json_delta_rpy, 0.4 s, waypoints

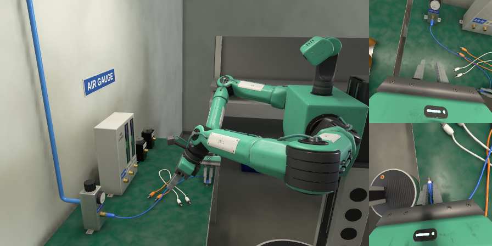R 487 -49 16, 2 53 -85, 100 -4 1, 13. L 599 305 212, 53 -3 -85, -5 -100 1, 28. Camera 455 1135 734, 12 -93 -34, -99 -12 1

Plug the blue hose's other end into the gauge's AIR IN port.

{"right": {"position": {"x": 1.4, "y": 1.5, "z": 20.2}, "rotation": {"roll": 0.0, "pitch": 0.1, "yaw": -2.7}, "grip": 0.00}, "left": {"position": {"x": 0.2, "y": 0.2, "z": -0.2}}}
